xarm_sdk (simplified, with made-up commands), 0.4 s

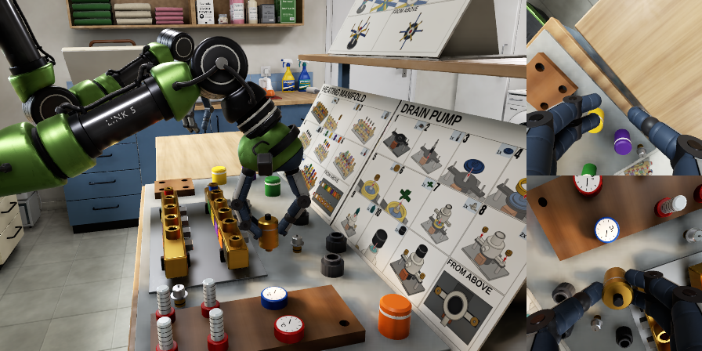R 548 -205 123, -2 0 -100, -96 26 2, 21, tips 0 -18 145, 12 19 146, -12 20 146. L 514 449 160, 0 0 -100, 72 70 -1, 28, tips 0 23 145, 12 -22 146, -12 -22 146. Base. Camera 404 -755 377, 23 93 -30, 97 -25 -2
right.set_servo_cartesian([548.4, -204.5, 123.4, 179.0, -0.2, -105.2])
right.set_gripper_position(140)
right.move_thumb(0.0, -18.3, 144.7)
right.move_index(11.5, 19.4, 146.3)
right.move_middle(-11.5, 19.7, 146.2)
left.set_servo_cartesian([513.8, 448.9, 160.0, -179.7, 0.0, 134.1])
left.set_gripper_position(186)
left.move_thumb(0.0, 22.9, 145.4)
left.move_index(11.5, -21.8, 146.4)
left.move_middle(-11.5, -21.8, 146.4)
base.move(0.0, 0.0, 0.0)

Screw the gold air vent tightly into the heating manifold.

right.set_servo_cartesian([510.7, -131.9, 134.4, 177.9, -0.1, -90.0])
right.set_gripper_position(43)
right.move_thumb(0.0, -4.2, 139.5)
right.move_index(11.5, 7.5, 142.5)
right.move_middle(-11.5, 8.4, 142.4)
left.set_servo_cartesian([513.7, 448.8, 160.1, -179.8, 0.1, 134.1])
left.set_gripper_position(188)
left.move_thumb(0.0, 23.1, 145.4)
left.move_index(11.5, -22.2, 146.5)
left.move_middle(-11.5, -22.2, 146.5)
base.move(0.2, 0.0, 0.0)
